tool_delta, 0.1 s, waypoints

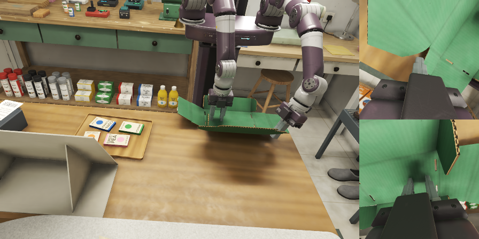R 200 638 834, 0 100 0, -100 0 2, 32. L 408 616 712, -37 92 -14, -36 0 93, 0. Base. Camera 1473, 4 62 78, 100 -7 0

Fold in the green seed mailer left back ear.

R499501510501500500501 L509517487501489523500 B500500500
